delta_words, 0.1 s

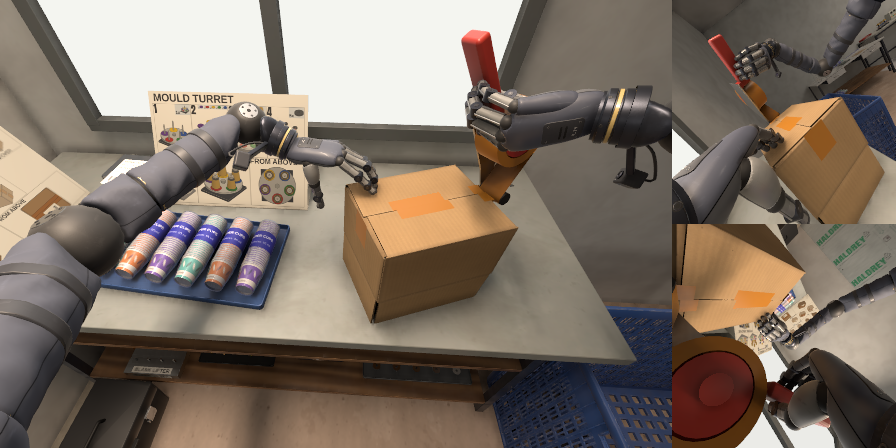R 220 205 449, -34 -3 94, -86 41 -29, 18, tips 19 27 125, 21 59 124, 4 61 126, -12 61 120, -27 61 109. L 17 400 467, 45 88 -14, -87 47 13, 96, tips 15 11 124, 21 -104 125, 4 -104 125, -12 -105 122, -28 -102 103. Base. Head 4 46. Camera 1392, 0 72 70, 100 0 0

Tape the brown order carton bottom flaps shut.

R left 10 up 1 near 2 tipleft 1 close 15t505533487i499494498m500494498r500494498l498496500 L left 1 down 14 tipnear 1 tipleft 3 close 12t500500500i500500500m499517503r500500500l500499500 B500500500
